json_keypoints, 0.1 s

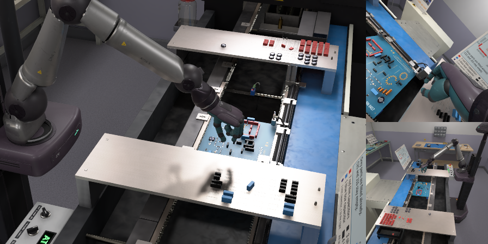R 620 138 302, 4 1 -100, 96 27 4, 6, tips 15 32 124, 15 62 125, 7 43 74, -9 41 66, -21 39 59. Base. Camera 826 -1076 1196, -22 79 -57, 96 28 1
{"arm": {"points": [615.2, 137.0, 422.0, 607.5, 135.0, 301.6, 632.1, 141.8, 302.6], "thumb": [14.6, 31.9, 124.1], "index": [15.3, 61.7, 125.5], "middle": [6.7, 43.3, 73.6], "ring": [-9.5, 40.7, 65.5], "little": [-21.1, 38.5, 59.3]}, "base": [0.0, 0.0, 0.000]}

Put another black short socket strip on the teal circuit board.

{"arm": {"points": [615.3, 102.8, 422.1, 606.1, 102.4, 301.8, 631.7, 104.1, 302.6], "thumb": [14.6, 32.2, 123.8], "index": [15.1, 62.3, 125.2], "middle": [6.7, 43.3, 73.7], "little": [-20.9, 38.6, 59.4]}}
